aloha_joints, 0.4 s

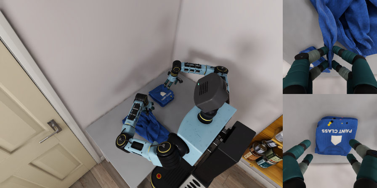R joints 65 68 -66 107 78 -87 -54, 478 -325 179, 11 1 -99, 0 100 1, 80, tips 18 -48 131, 19 48 131, -19 47 131, -19 -48 131. L joints 57 21 -68 95 68 -80 -61, 451 -39 135, 1 -38 -93, 59 75 -30, 1, tips 19 10 129, 19 -6 128, -19 -8 129, -19 8 129. Torso joints 746. Base. Camera -25 480 1146, 48 -44 -76, -69 -72 -2
[0.993, 0.364, -1.179, 1.663, 1.192, -1.398, -1.064, 0.01, 0.019, 0.010, 0.129, 0.019, -0.006, 0.128, -0.019, -0.008, 0.129, -0.019, 0.008, 0.129, 1.128, 1.195, -1.156, 1.861, 1.355, -1.519, -0.940, 0.72, 0.018, -0.048, 0.131, 0.019, 0.048, 0.131, -0.019, 0.047, 0.131, -0.019, -0.048, 0.131, 0.746, 0.000, 0.000, 0.000]

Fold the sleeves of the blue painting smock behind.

[1.010, 0.419, -1.141, 1.597, 1.220, -1.454, -0.957, 0.00, 0.018, -0.007, 0.120, 0.019, 0.018, 0.113, -0.019, 0.017, 0.113, -0.019, -0.017, 0.113, 1.128, 1.196, -1.155, 1.862, 1.355, -1.520, -0.940, 0.72, 0.018, -0.048, 0.131, 0.019, 0.049, 0.131, -0.019, 0.048, 0.131, -0.019, -0.048, 0.131, 0.746, 0.000, 0.000, 0.000]
